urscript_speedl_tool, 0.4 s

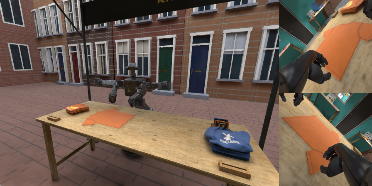R -310 452 1493, -1 100 -4, -21 -4 -98, 27, tips 15 26 124, 21 68 125, 4 69 126, -13 69 122, -28 71 109. L -66 430 1289, -4 100 -3, 82 5 57, 27, tips 15 -26 124, 21 -68 125, 4 -68 125, -12 -69 122, -28 -71 110. Base. Camera 545, 0 22 98, 100 0 0

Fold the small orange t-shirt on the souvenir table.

speedl(in_tool([-0.008, -0.011, 0.105, 0.00, 0.00, 0.00]), a=5) # right
rq_move(182) # right
set_thumb([0.000, 0.000, 0.000]) # right
set_index([0.000, 0.000, 0.000]) # right
set_middle([0.000, 0.000, 0.000]) # right
set_ring([0.000, 0.000, 0.000]) # right
set_little([0.000, 0.000, 0.000]) # right
speedl(in_tool([0.002, 0.004, 0.139, 0.00, 0.00, 0.00]), a=5) # left
rq_move(182) # left
set_thumb([0.000, 0.000, 0.000]) # left
set_index([0.000, 0.000, 0.000]) # left
set_middle([0.000, 0.000, 0.000]) # left
set_ring([0.000, 0.000, 0.000]) # left
set_little([0.000, 0.000, 0.000]) # left
set_base([0.000, 0.000, 0.000])
